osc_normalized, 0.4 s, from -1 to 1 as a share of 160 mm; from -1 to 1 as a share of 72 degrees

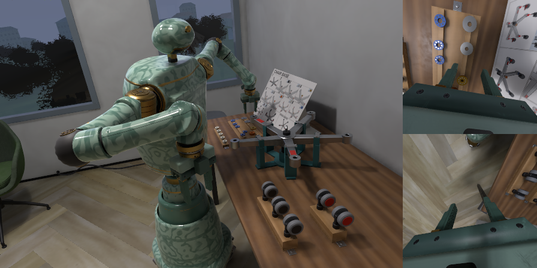R 370 -442 300, 0 0 -100, 42 91 0, 63. L 187 641 106, -6 11 -99, 86 52 1, 54. Base. Camera 684 -954 737, -44 80 -41, 90 42 -13

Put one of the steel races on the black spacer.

[0.000, 0.000, 0.000, 0.000, 0.000, 0.000, -0.14, -0.083, 0.112, -0.273, 0.020, 0.014, -0.011, 0.01, 0.000, 0.000, 0.000]
